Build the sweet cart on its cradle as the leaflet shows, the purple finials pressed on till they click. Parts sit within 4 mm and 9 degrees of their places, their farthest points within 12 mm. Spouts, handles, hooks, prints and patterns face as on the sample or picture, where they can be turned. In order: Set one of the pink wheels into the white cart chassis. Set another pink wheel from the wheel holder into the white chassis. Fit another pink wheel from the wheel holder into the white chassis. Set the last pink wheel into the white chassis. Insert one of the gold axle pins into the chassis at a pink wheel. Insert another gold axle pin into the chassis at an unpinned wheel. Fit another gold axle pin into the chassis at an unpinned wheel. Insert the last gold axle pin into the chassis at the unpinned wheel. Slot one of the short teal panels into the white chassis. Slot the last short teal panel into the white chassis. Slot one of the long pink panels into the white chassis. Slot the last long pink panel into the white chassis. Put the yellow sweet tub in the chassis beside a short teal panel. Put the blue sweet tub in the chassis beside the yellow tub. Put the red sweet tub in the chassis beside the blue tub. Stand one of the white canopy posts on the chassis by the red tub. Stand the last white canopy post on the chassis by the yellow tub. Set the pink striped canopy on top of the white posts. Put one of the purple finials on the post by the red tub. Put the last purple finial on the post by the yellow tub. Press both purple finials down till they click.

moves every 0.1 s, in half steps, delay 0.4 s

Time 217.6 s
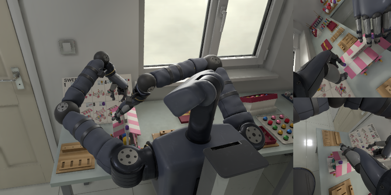C531 R489646442515598491415518550000t558593586i523576616m506596627r484614618l461604600e575590471 L470646490483598501402483500015t515474624i515432626m506457574r490460566l479461560e429623426

Rm500501495r500500498l499501497 Li500499500
Rl500500498 Lt515495500i500493501m500498504r500500501
Rt499498500 Lt540476492i501463496m498489532r499500517l500501504
Rt501499499l501500498 Lt550456477i506441484m497446551r496473548l497492529
Rt499500500 Lt536442461i509442477m495402530r492422547l487458544
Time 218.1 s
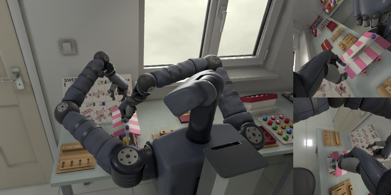C531 R489646442515598491415518550000t535569601i520542566m506539568r490538560l479537557e575590471 L470646490483598501402483500015t515474624i515432626m506457574r490460566l479461560e429623426

Lt503440455i509461476m500402496r493402517l478424525
Lt490461470i507482485m502439476r496424488l481429501
Lt492485487i503496496m503488492l491462489
Lt499501502i501517512m501508507r500491493l499490493
Lt501513512i497569516m500552522r501521513l501504503
